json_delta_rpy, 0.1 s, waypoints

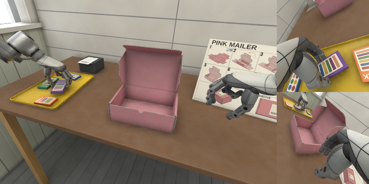R 538 -331 152, 14 22 -97, 52 81 26, 44, tips 14 21 134, 26 81 135, 7 81 136, -11 43 71. L 588 371 35, 0 1 -100, -53 85 0, 50, tips 13 -17 134, 26 -83 136, 7 -83 135, -11 -44 64. Base. Camera 122 -234 411, 79 31 -52, 38 -92 3

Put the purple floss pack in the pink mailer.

{"right": {"position": {"x": -0.1, "y": 0.0, "z": -0.3}, "rotation": {"roll": 0.2, "pitch": -0.5, "yaw": 0.1}, "grip": 0.44, "thumb": {"thumb_x": 0.4, "thumb_y": 0.2, "thumb_z": -0.3}, "index": {"index_x": 0.4, "index_y": -0.6, "index_z": 0.2}, "middle": {"middle_x": -0.3, "middle_y": 0.5, "middle_z": -0.7}, "ring": {"ring_x": 0.0, "ring_y": 0.0, "ring_z": 0.1}}, "left": {"position": {"x": -0.3, "y": -0.5, "z": 14.9}, "rotation": {"roll": 0.1, "pitch": 0.0, "yaw": 0.2}, "grip": 0.34, "thumb": {"thumb_x": 1.0, "thumb_y": -20.0, "thumb_z": -3.0}, "index": {"index_x": -1.1, "index_y": 10.0, "index_z": -1.3}, "middle": {"middle_x": -0.3, "middle_y": 10.3, "middle_z": -2.3}, "ring": {"ring_x": 0.0, "ring_y": -1.0, "ring_z": -2.1}}}
